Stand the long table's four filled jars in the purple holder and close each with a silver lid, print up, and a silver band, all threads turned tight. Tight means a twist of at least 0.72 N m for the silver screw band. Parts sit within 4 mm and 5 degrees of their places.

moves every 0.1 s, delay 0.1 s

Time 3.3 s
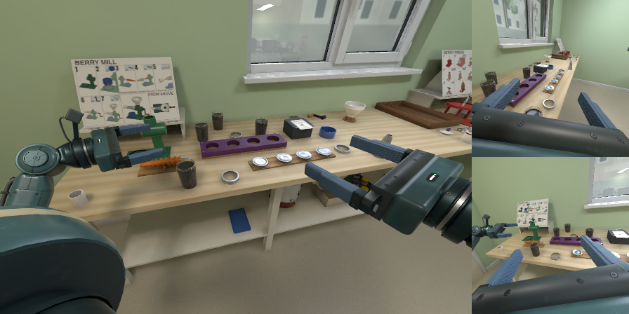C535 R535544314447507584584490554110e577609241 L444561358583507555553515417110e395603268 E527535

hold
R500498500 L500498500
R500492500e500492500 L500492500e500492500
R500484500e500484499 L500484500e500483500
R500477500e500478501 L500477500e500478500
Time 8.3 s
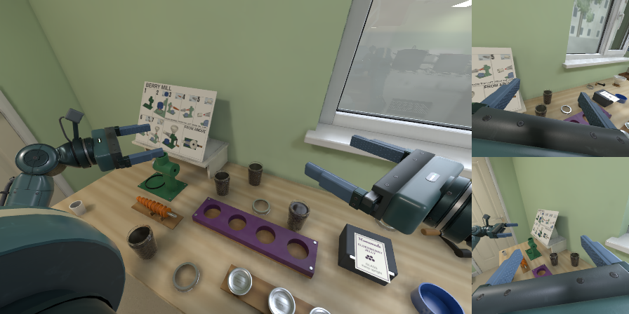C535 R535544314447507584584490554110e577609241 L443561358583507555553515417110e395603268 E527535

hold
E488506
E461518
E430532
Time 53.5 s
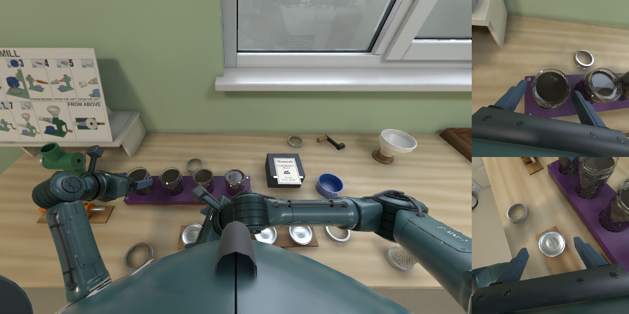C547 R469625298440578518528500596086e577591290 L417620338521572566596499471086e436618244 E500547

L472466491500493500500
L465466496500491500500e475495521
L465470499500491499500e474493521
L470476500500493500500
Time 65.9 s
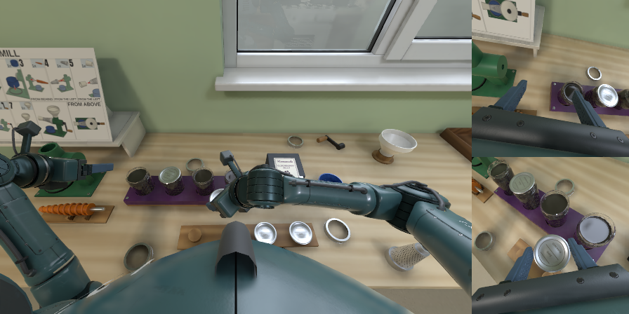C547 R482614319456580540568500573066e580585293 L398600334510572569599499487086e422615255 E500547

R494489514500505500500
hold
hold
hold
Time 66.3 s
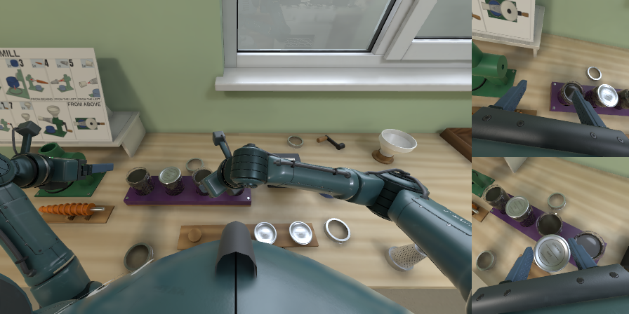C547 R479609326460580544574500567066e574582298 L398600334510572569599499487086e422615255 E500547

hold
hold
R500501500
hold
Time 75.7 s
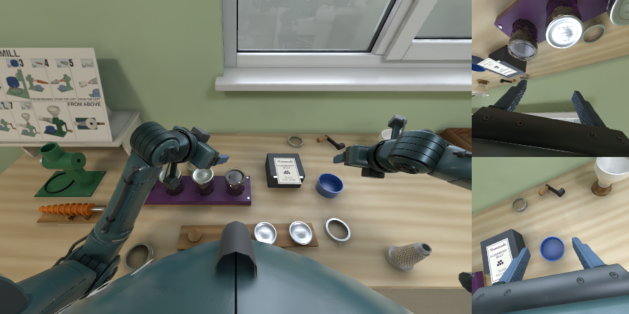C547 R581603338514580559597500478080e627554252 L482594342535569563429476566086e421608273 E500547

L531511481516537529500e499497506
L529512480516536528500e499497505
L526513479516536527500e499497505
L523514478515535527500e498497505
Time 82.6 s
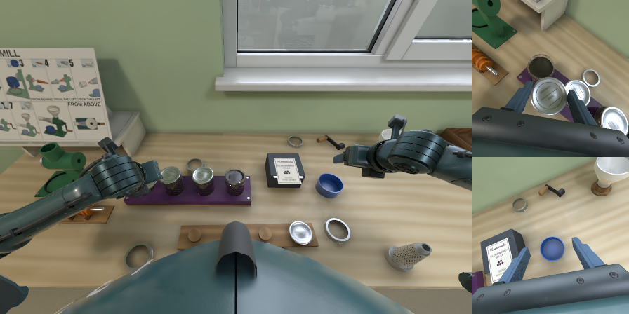C547 R581603338514580559597500478080e627554252 L430609329473579555590500544066e379583266 E500547

L498501500
L490502504
L481504509
L478505512
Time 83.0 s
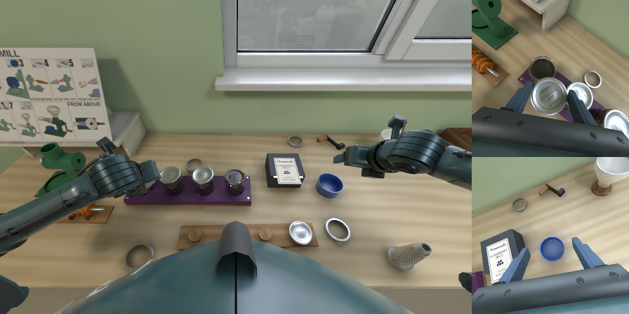C547 R581603338514580559597500478080e627554252 L427610330473579555590500544066e378582265 E500547

L478505513
L482504514
L487504515
L491505514
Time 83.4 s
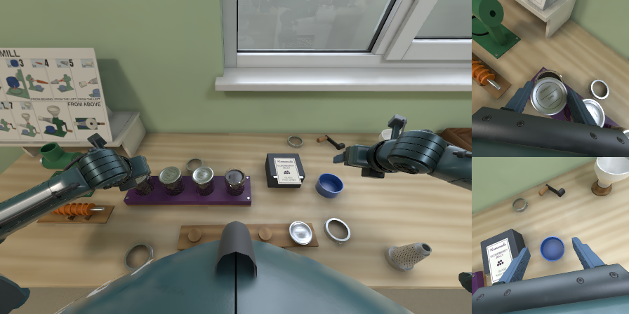C547 R581603338514580559597500478080e627554252 L419612336473579555590500544066e374577262 E500547

L493505511
L496505508
L498505505
hold
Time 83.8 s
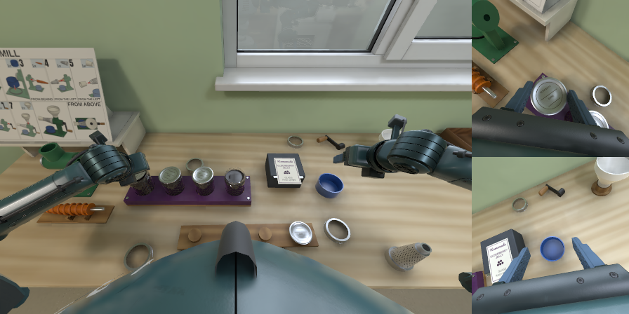C547 R581603338514580559597500478080e627554252 L416614340473579555590500544066e374577262 E500547

hold
hold
L500500500500500500514
hold
hold
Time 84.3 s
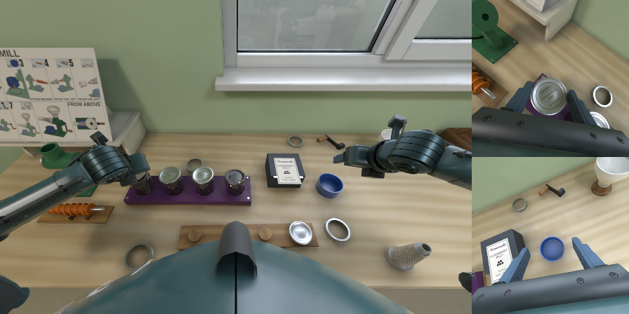C547 R581603338514580559597500478080e627554252 L416615340473579555590500544067e374577262 E500547

hold
hold
hold
L501495498
L504489495500501500500
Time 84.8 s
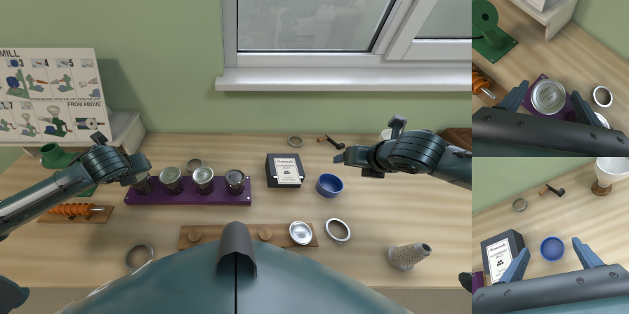C547 R581603338514580559597500478080e627554252 L416615340473579555590500544080e374577262 E500547

L514485490500504500500
L527485486500508500506
L540492485500513500500e509511507
L548501485500517500500e513516508
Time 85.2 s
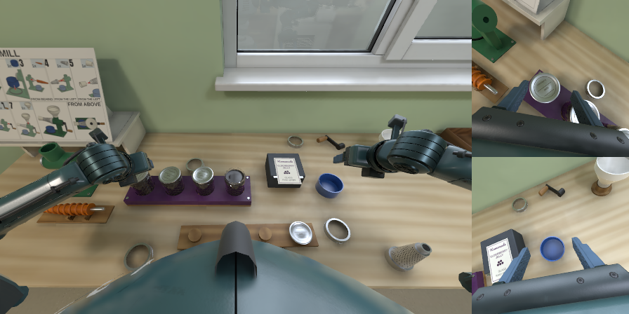C547 R581603338514580559597500478080e627554252 L422609336476579557592500539082e374577263 E500547

L552506484500519500500e515518508
L552506484501520500500
L552506484501520500500
L552506484500519500500
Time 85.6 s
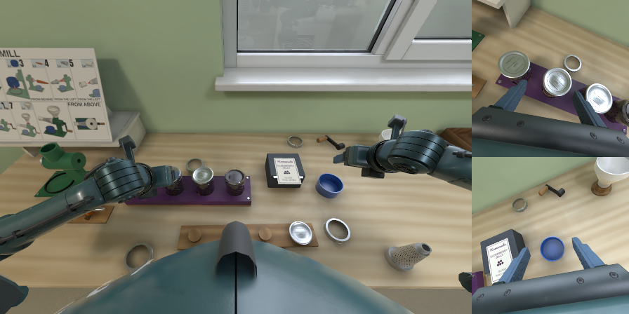C547 R581603338514580559597500478080e627554252 L444610329492578562599500512086e380584267 E500547

L553506483500519500500
L553506483500519500500
L552506483500519500500
L552507483501519500500
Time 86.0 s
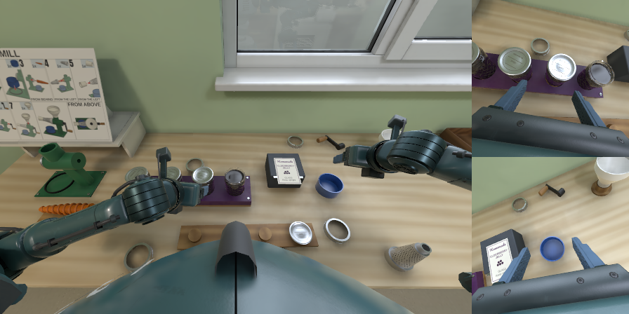C547 R581603338514580559597500478080e627554252 L466613322510578562599500484086e390591273 E500547

L552507482501519499500
L552506482500519499500e529513511
L553506482500519500500e531512511
L552506482500519500500e531509511
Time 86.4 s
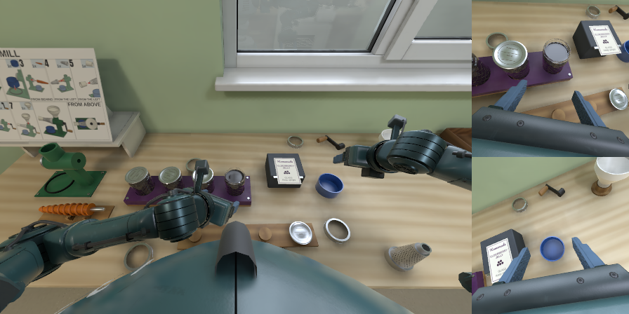C547 R581603338514580558597500478080e627554252 L488616314527577557590500457086e402597278 E500547

L552506482500520499500e531507511
L551506481500519499500
L551506481500519499500
L551506481500519500500
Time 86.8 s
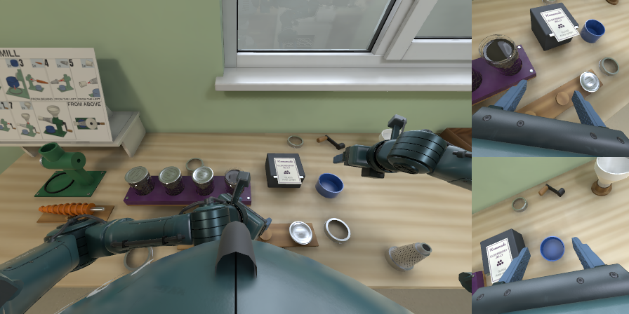C547 R581603338514580558597500478080e627554252 L511618306542577548575500433086e416600283 E500547

L550507483500519500500
L547509485500518499500e530500506
L537512491500513499500
L525514498500508499500
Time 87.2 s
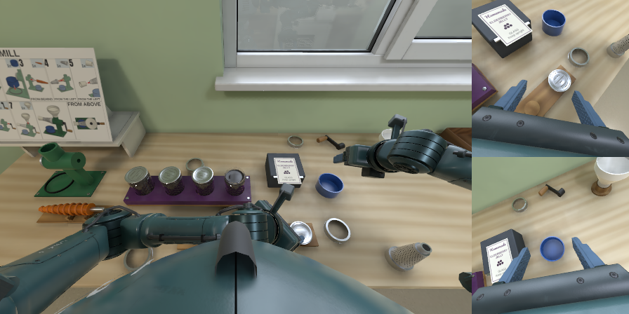C547 R581603338514580559597500478080e627554252 L532621298554577534553501415086e430600287 E500547

L513510501
hold
hold
hold
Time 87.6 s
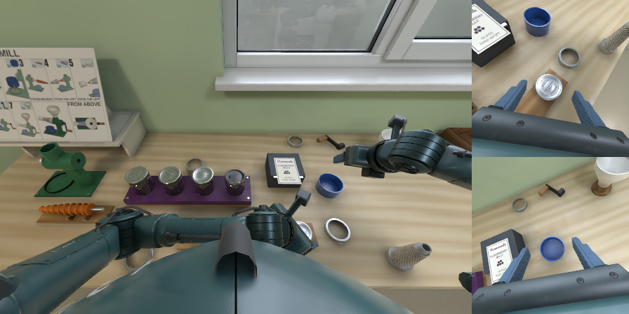C547 R581603338514580559597500478080e627554252 L539625298557577530547500412086e435600287 E500547

hold
hold
L500500501
L500500502
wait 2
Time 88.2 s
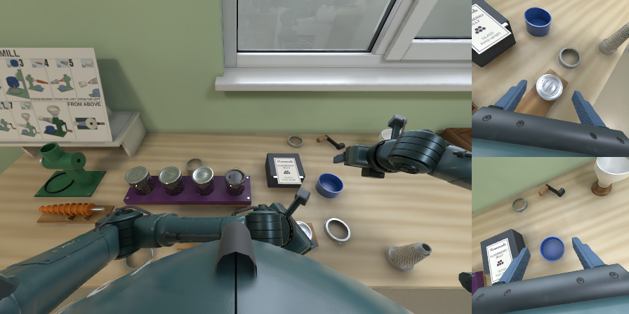C547 R581603338514580559597500478080e627554252 L539625298557576531547500412086e435600287 E500547

hold
L505510502
L510520504
L512524504
L512523504
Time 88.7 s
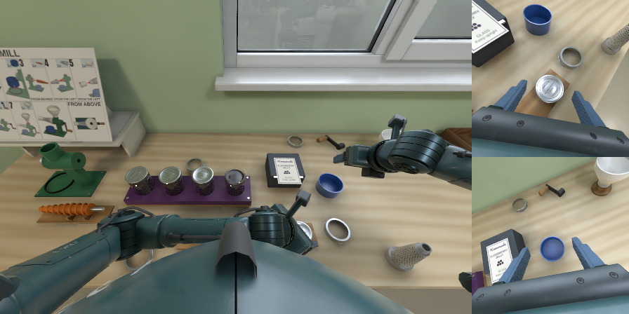C547 R581603338514580559597500478080e627554252 L541630299557577531547500412086e436601287 E500547

L509518504
L507513503
L504507501
hold
